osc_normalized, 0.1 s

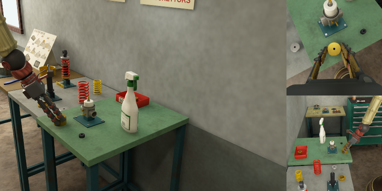R 540 33 37, 47 -19 -86, -37 -93 0, 50. Camera 140 -963 539, 61 71 -36, 77 -64 5

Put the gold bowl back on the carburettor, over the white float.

[0.001, 0.000, 0.022, 0.000, 0.000, 0.000, 0.31]
